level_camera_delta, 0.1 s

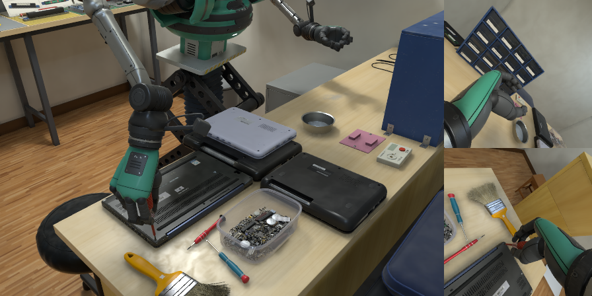R -151 498 593, -1 98 21, -31 20 -93, 10, tips 16 33 124, 24 58 125, 6 56 125, -10 44 56, -22 42 50. L 365 377 1314, -19 2 -98, -98 3 20, 42, tips 15 -18 124, 23 -75 126, 6 -75 125, -10 -40 66, -21 -39 60. Base. Camera 584, -1 51 86, 100 2 0

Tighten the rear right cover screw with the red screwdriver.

R500504501501501500491t501522492i498490496m500493497r500500500l500500500 L500500499500500500501t500500500i500500500m500500500r500500500l500500500 B500500500
